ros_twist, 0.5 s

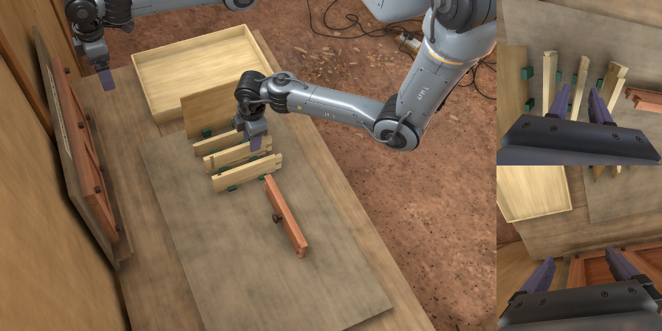R 582 -270 277, 0 0 -100, 0 100 0, 94. L 268 -54 96, 0 0 -100, -3 100 0, 36. Base. Camera 557 682 1180, -19 -51 -84, -93 36 -1

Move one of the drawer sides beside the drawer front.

right_twist: {linear: {x: 0.000, y: 0.000, z: 0.000}, angular: {x: 0.00, y: 0.00, z: 0.00}}
right_gripper: {position: 0.094}
left_twist: {linear: {x: -0.001, y: 0.001, z: -0.080}, angular: {x: -0.01, y: 0.01, z: 0.00}}
left_gripper: {position: 0.036}
cmd_vel: {linear: {x: 0.000, y: 0.000}, angular: {z: 0.000}}
